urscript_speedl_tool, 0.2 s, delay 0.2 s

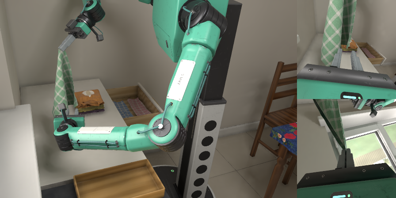R -315 398 1091, -51 58 -64, 65 -22 -73, 2. L -275 646 1011, -14 11 98, 99 -1 14, 26. Base. Camera 1633, 3 49 87, 100 -7 0

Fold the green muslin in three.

speedl(in_tool([0.000, 0.000, 0.000, 0.00, 0.00, 0.00]), a=5) # right
rq_move(254) # right
speedl(in_tool([-0.002, 0.003, 0.068, 0.00, 0.00, 0.00]), a=5) # left
rq_move(195) # left
set_base([0.000, 0.000, 0.00])
